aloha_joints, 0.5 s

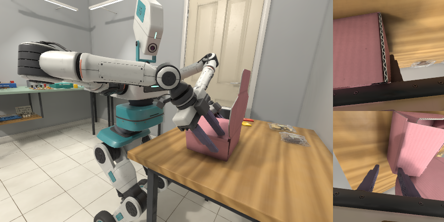R joints 117 65 -115 108 -71 45 -133, 538 -200 891, 44 51 -74, 2 82 58, 55. L joints 119 18 -129 121 -135 66 -60, 542 76 831, 78 -1 -63, 1 100 0, 9. Torso joints 211. Base. Camera 648 -676 1090, -52 82 -24, 83 55 5
[2.080, 0.308, -2.243, 2.105, -2.352, 1.157, -1.052, 0.07, 2.043, 1.127, -2.002, 1.890, -1.238, 0.783, -2.325, 0.43, 0.211, 0.000, 0.000, 0.000]

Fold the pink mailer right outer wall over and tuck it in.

[2.059, 0.298, -2.258, 2.106, -2.404, 1.178, -1.017, 0.07, 2.138, 0.924, -2.078, 1.972, -1.481, 0.725, -1.948, 0.43, 0.210, 0.000, 0.000, 0.000]
